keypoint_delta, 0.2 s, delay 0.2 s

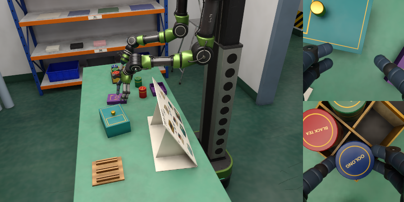R -241 794 1643, -22 96 18, 55 -3 84, 44, tips 0 -30 145, 12 31 146, -12 31 146. L -212 729 1196, -32 93 -19, -49 0 87, 57, tips 0 38 146, 12 -36 146, -12 -36 146. Base. Camera 867, -2 54 84, 100 5 0

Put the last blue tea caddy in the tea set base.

R500500500494501490507500510t500493500i500504500m500504500 L500500500498500504503500496i500500500m500500500 B500500500
